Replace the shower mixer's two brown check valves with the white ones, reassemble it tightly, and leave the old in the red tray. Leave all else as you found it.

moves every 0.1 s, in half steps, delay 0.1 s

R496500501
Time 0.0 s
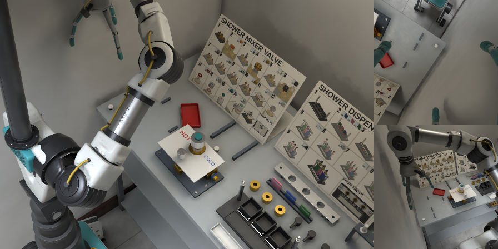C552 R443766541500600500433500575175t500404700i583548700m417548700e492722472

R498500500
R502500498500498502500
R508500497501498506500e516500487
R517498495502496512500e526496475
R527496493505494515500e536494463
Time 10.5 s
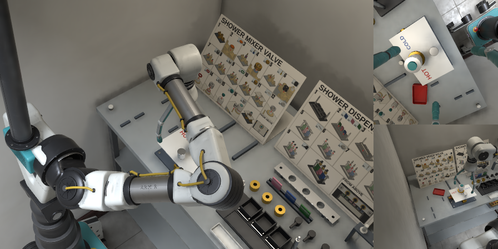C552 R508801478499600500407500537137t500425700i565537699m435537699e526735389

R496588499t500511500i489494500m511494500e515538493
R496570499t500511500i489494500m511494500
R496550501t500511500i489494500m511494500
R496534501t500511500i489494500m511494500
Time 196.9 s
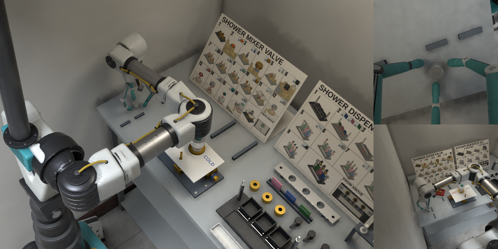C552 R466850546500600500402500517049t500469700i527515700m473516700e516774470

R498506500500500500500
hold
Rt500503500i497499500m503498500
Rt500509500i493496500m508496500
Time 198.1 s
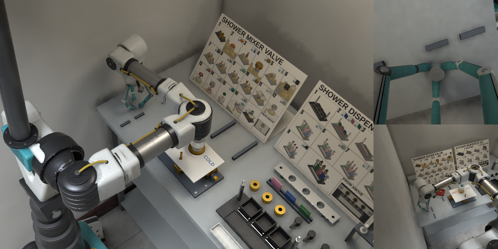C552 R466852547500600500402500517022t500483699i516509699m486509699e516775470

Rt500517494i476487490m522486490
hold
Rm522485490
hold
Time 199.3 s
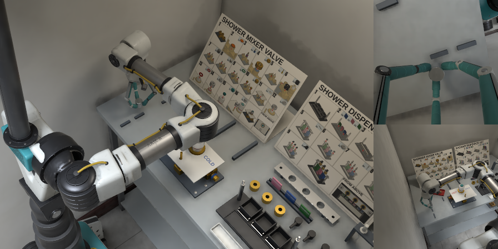C552 R472839537500600501402500517022t500484698i516509699m486509699e523768460

R568440385498506500500
R569446383498508500500i476488490
R569450381498508500500
R569454381498508500500e541476363
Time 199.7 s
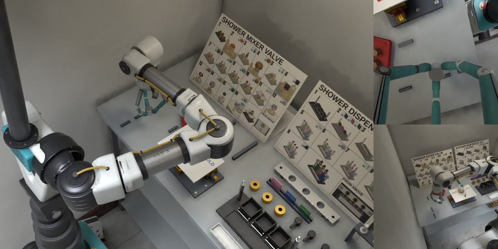C552 R482831521500600501402500520022t500484698i516509699m486509699e530765446

R570458378498510500500
R570462378498510500500
R570464378498510498500
R570468378498510498500
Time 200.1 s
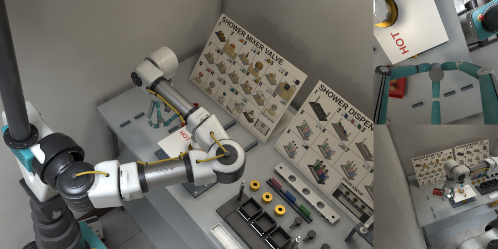C552 R494823499500600501403499526022t500484698i516509699m486509699e536761418

R571468380498510498500
R566474387498512500500
R558480399498512500500
R542492424498512500500
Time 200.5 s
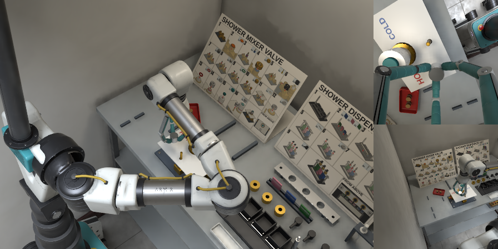C552 R505819481500600501405499532022t500484698i516509699m486509699e536762396

R528502449498510498500e489504435
R514506473
hold
R499502496
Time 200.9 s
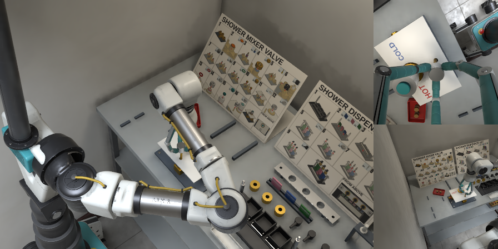C552 R509819475500600500407500536022t500484698i516509699m486509699e535762389

hold
hold
R498500500500502500500
Rt500516495i476487489m523485489
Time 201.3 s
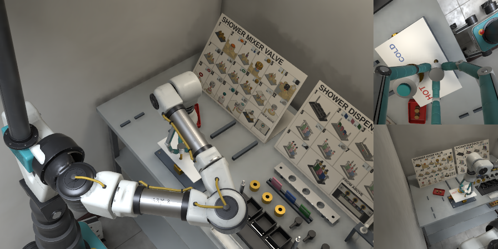C552 R509819474500600500407500536022t500484698i516509699m486509699e535762388

hold
hold
R498504500
R498508500
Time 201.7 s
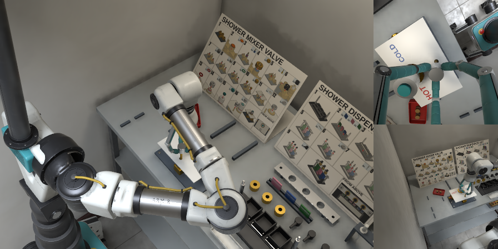C552 R509820474500600500407500537021t500483699i515509699m485509699e535762388

R498512500
R498514500
R498516500
R498516500
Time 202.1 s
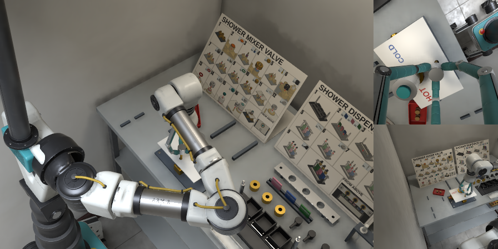C552 R510822474500600500407500537021t500483699i515509699m485509699e535763388

R498516500
R496516501
R496516501
R496516501
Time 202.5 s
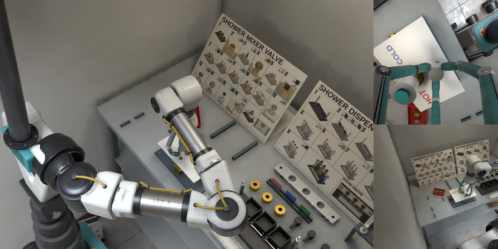C552 R510824475500600500407500537021t500483699i515509699m485509699e535765388

R496516501
R496516499
R498516500
R498514500
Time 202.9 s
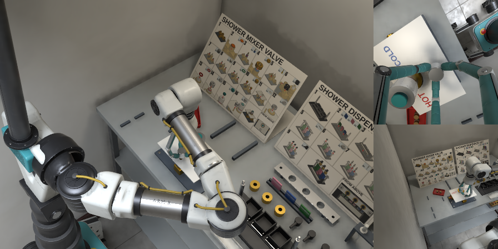C552 R510827474500600500407500537021t500483699i515509699m485509699e535766388

R498514500
hold
Ri477487491m523486490
hold
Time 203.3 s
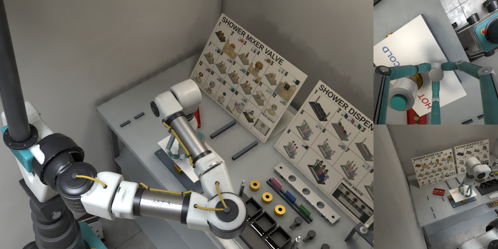C552 R510828475500600500407500537021t500483699i515509698m485508699e535767388

hold
R496500499
R496494499
R496492499
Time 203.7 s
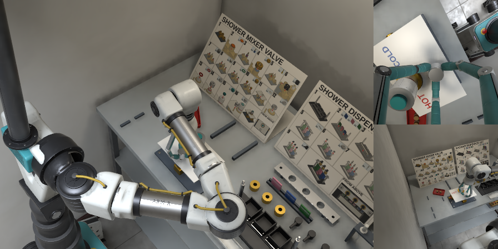C552 R510827474500600500407500537021t500483699i515509698m485509699e535766388

hold
hold
hold
R498502500
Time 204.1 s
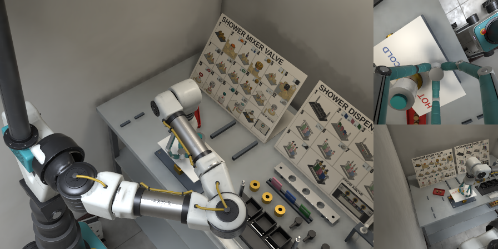C552 R510827474500600500407500537022t500483699i516509699m485509699e535766388

R498506500
hold
Rt500512496i482490493m518489493
R496504501t500504499i494497498m506496498
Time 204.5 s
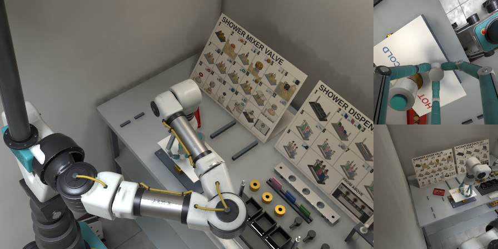C552 R510827474500600500407500537022t500483699i516509699m486509699e535767388

Rt500499500i501500500m499500500
Rt500499500i501501500m499501500
Rt500498500i501501500m499501500
Rt500498500i501501500m498501500
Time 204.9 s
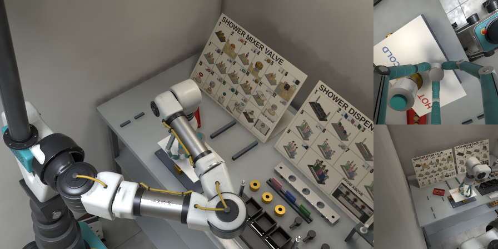C552 R510828474500600500407500537026t500481699i518510699m484510699e535767388

Rt500494500i505503500m495503500
Rt500489500i509505500m490505500
hold
hold
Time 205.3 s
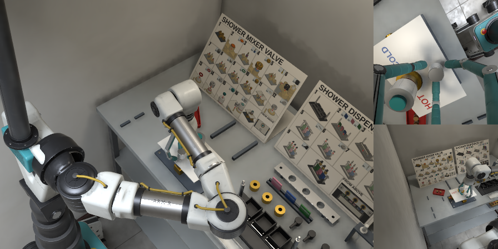C552 R510828474500600500407500537046t500471699i525515699m475515699e535767388

hold
hold
hold
hold
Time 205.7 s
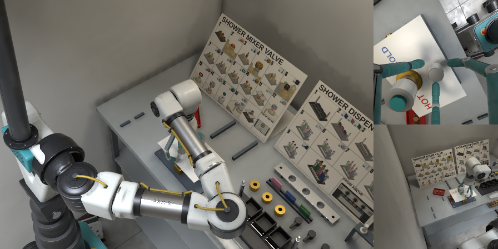C552 R510828474500600500407500537049t500469699i527515699m473515699e535767388

R498484500
R498466500
R496448503
R493436505
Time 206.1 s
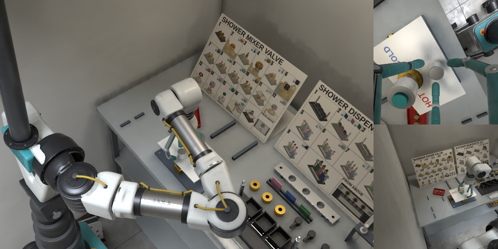C552 R510825474500600500407500537049t500469699i527515699m473515699e535766388

R488420510e498458513
R483404517t500496500i503502500m497502500
R477388522t500490500i508505500m492505500
R474382527t500486500i512507500m487507500
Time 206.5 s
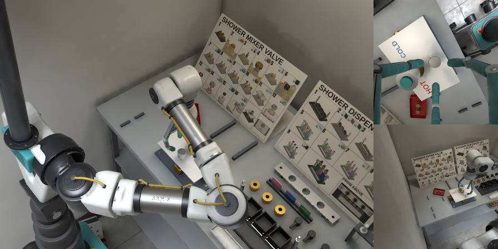C552 R508810477500600500407500537056t500465699i530517699m470517699e535758392

R472388527t500484500i515509500m485509500
R474402527t500484500i515509500m485509500e492444534
R477426522m490506500e492454522
R481452518e492464514
